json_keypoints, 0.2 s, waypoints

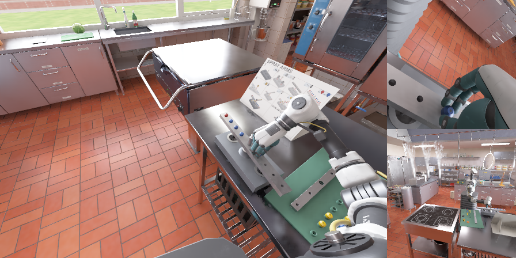R 367 -398 111, 6 4 -100, -7 100 3, 8, tips 16 35 124, 24 59 125, 5 59 125, -10 43 56, -22 42 51. Base. Head -17 44. Camera 69 -30 622, 69 -21 -69, -29 -96 0
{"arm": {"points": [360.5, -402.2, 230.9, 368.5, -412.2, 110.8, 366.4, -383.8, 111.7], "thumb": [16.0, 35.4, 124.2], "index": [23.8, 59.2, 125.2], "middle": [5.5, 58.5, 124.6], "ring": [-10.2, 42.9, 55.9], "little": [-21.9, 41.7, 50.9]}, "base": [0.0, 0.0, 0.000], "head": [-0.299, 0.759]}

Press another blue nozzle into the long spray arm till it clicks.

{"arm": {"points": [360.9, -402.1, 222.7, 368.4, -408.1, 102.6, 366.9, -388.1, 103.2], "thumb": [16.6, 56.4, 116.2], "index": [21.6, 48.1, 121.3], "middle": [5.4, 48.5, 120.1], "ring": [-10.3, 43.2, 55.8], "little": [-21.4, 41.3, 51.3]}, "head": [-0.298, 0.758]}
